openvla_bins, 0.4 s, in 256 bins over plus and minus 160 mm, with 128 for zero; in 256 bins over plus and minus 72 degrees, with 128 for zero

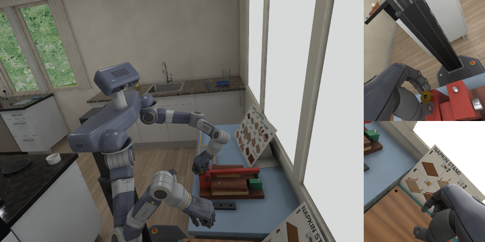R 78 361 722, 13 89 43, 99 -13 -2, 18, tips 15 24 125, 16 69 125, 7 44 74, -10 40 66, -22 39 59. L 110 277 1119, 13 89 43, 98 -17 6, 21, tips 15 -30 124, 24 -66 125, 6 -67 125, -10 -41 58, -22 -41 52. Base. Camera 887, -13 -89 -43

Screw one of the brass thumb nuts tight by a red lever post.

128 128 128 128 128 128 47 128 128 128 128 128 128 128 128 128 128 128 128 128 128 128 128 128 128 128 127 127 54 128 128 128 128 129 128 128 129 128 128 128 128 128 128 128 128 128 128
